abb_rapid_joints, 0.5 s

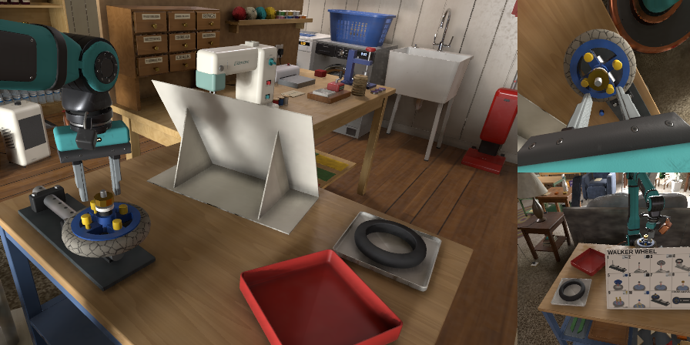R joints -41 -16 119 0 77 -52, 381 281 139, 0 -1 -100, -100 -5 1, 44. Camera 337 -352 488, 45 77 -45, 88 -47 7
MoveAbsJ [-41.3,-15.8,119.0,-0.1,77.2,-51.7], vmax, fine, tool0;
g_MoveTo 44.1;

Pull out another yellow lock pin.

MoveAbsJ [-37.1,-14.3,119.2,-0.4,75.3,8.8], vmax, fine, tool0;
